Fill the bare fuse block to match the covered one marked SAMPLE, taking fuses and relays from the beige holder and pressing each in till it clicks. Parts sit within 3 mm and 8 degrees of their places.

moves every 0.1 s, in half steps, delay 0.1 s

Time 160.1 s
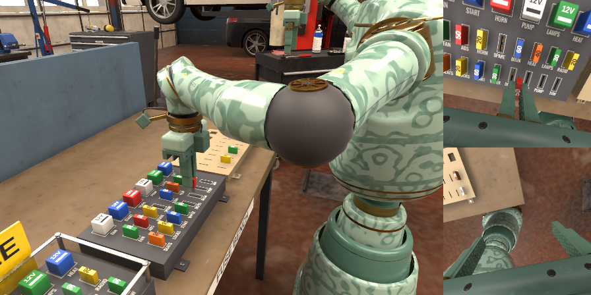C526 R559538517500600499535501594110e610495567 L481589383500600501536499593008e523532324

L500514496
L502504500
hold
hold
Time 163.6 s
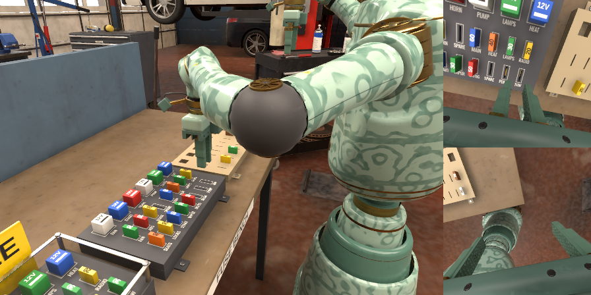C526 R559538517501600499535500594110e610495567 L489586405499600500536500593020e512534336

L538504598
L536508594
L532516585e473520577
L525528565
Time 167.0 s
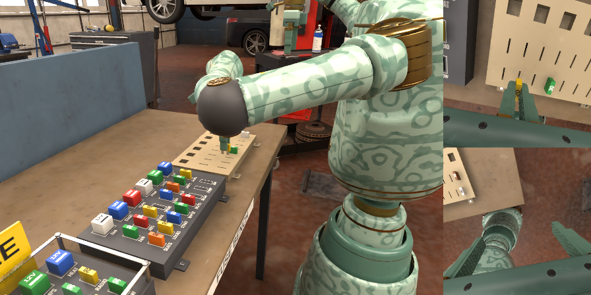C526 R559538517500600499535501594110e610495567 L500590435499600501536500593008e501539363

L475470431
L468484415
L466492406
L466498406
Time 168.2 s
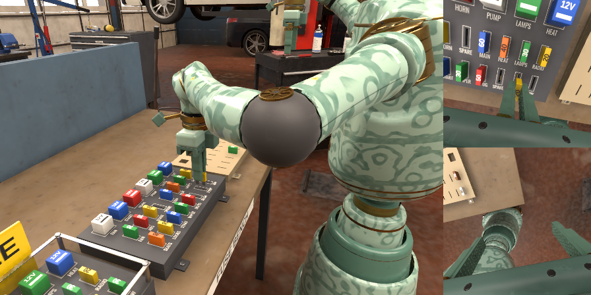C526 R559538517500600499535501594110e610495567 L485592397500600500536500593008e516536331

L500498500
hold
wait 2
L502506500
L502512500
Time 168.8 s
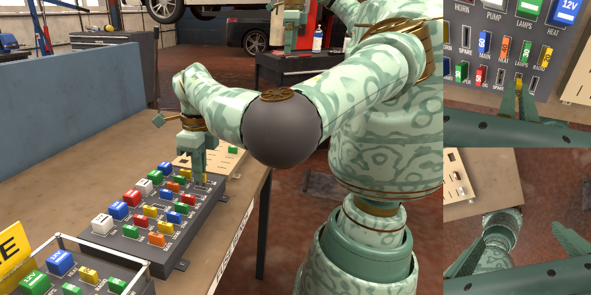C526 R559538517500600499535501594110e610495567 L485593396500600501536500593008e517536331

L500518500
L500520500
L502520500
L502524500
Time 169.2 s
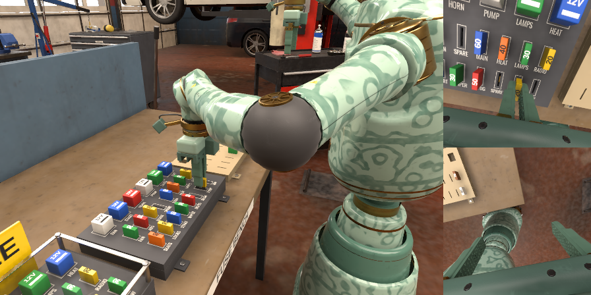C526 R559538517500600499535501594110e610495567 L485596396500600501536500593008e517537331

L502522500
L502520500
L502508500
L502504500
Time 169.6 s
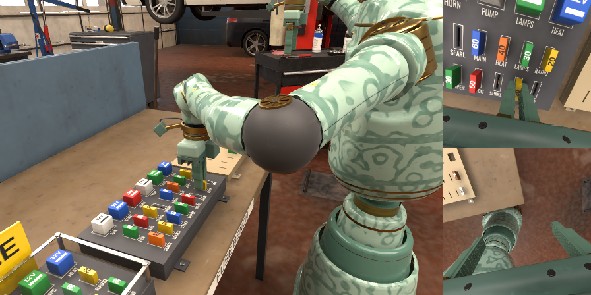C526 R559538517500600499535501594110e610495567 L485598397499600500536500593008e517538331

L502500500
L502496500
hold
hold
L502498500500500500510
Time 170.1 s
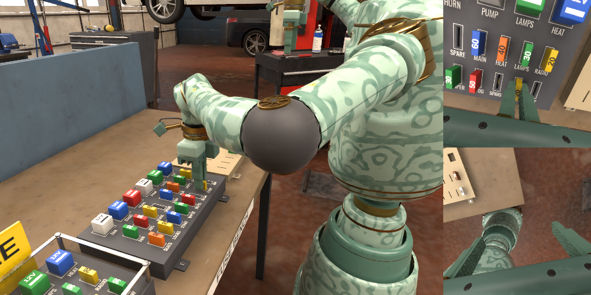C526 R559538517501600499535501594110e610495567 L485598396500600501536500593008e517538331

L502498500500500500512
hold
L500498500
L500484500
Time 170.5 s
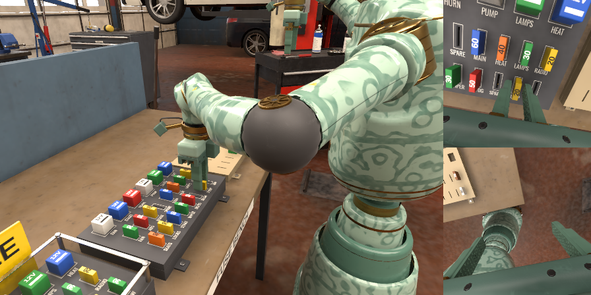C526 R559538517500600499535501594110e610495567 L485598397500600501536500593020e517538331

L500468500
L502456504
L505452514
L514462541
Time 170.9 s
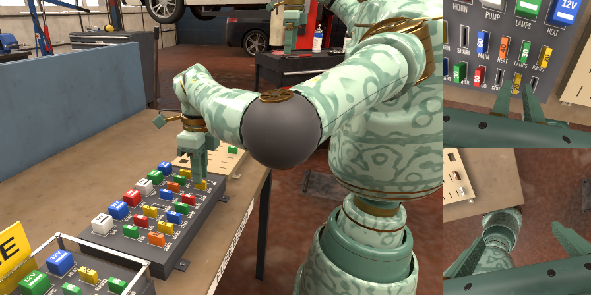C526 R559538517500600499535501594110e610495567 L485593397499600501536500593020e516536331

L525474565
L532486585
L536496596
L538500598
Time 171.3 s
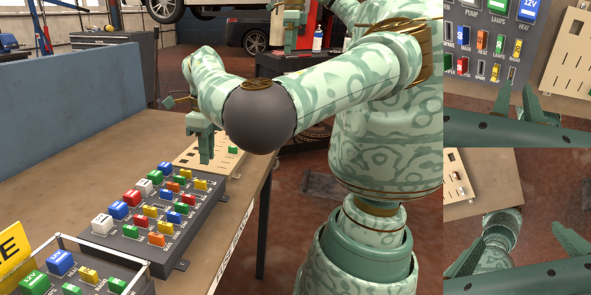C526 R559538517501600499535500594110e610495567 L490586409500600500536500593020e510534339

L538498598e460510586
L540500600e466510593
L538502600e472508595
L536508594
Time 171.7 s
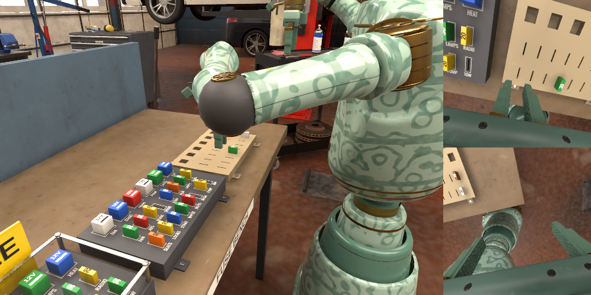C526 R559538517501600499535500594110e610495567 L499586431500600500536500593020e501536359

L532518583
L525528563
L518536543
L509534520
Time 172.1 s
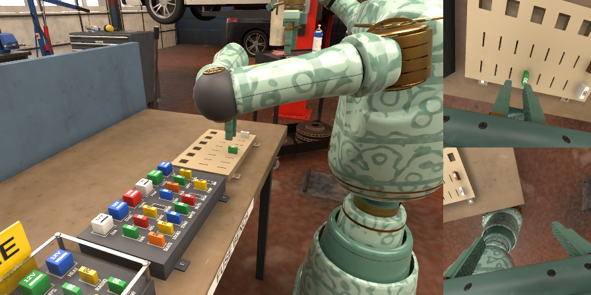C526 R559538517501600499535501594110e610495567 L505590449500600500536500593020e498538377

L504528506
L502516500
hold
hold
